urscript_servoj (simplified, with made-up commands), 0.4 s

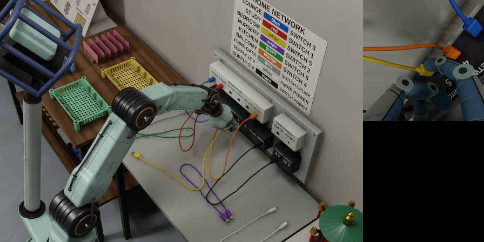R joints -10 24 86 -12 29 15, 647 91 111, 49 1 -87, 87 4 49, 20, tips 0 28 102, 13 1 144, -12 0 143. Torso joints 114. Base. Camera -269 -919 1465, 40 59 -70, 83 -56 1
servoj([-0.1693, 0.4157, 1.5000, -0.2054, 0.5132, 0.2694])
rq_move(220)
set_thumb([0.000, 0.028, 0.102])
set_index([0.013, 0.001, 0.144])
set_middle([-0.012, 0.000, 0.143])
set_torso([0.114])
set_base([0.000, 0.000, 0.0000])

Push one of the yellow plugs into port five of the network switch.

servoj([-0.1666, 0.4322, 1.4729, -0.2002, 0.5068, 0.2617])
rq_move(247)
set_index([-0.005, -0.001, 0.134])
set_middle([0.009, -0.002, 0.132])
